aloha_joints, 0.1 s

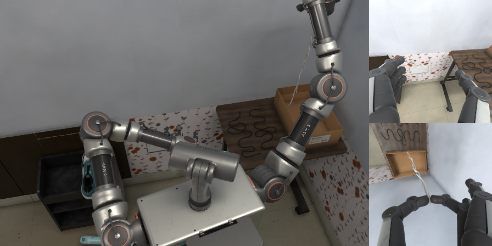R joints 151 49 -116 51 89 -112 0, 506 -682 1361, 31 -27 -91, 93 -11 35, 1, tips 0 -12 129, 23 78 145, 0 7 131, -23 78 145. L joints 108 0 -105 121 -146 85 21, 497 -107 943, 84 -34 -43, -38 -93 -1, 105, tips 0 62 145, 23 -61 146, 0 -60 147, -23 -60 147. Torso joints 587. Base. Camera -439 222 2212, 60 -22 -77, -36 -93 -2
[1.889, 0.004, -1.831, 2.105, -2.547, 1.476, 0.365, 0.83, 0.000, 0.062, 0.145, 0.023, -0.061, 0.146, 0.000, -0.060, 0.147, -0.023, -0.060, 0.147, 2.644, 0.848, -2.018, 0.894, 1.556, -1.958, -0.007, 0.01, 0.000, -0.012, 0.129, 0.023, 0.078, 0.145, 0.000, 0.007, 0.131, -0.023, 0.078, 0.145, 0.587, 0.000, 0.000, 0.000]

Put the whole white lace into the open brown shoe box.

[1.890, 0.005, -1.830, 2.109, -2.548, 1.478, 0.366, 0.83, 0.000, 0.063, 0.145, 0.023, -0.061, 0.146, 0.000, -0.060, 0.146, -0.023, -0.061, 0.146, 2.647, 0.850, -2.018, 0.901, 1.556, -1.961, -0.003, 0.00, 0.000, -0.004, 0.125, 0.023, 0.078, 0.145, 0.000, -0.008, 0.122, -0.023, 0.077, 0.145, 0.587, -0.007, -0.040, 0.000]
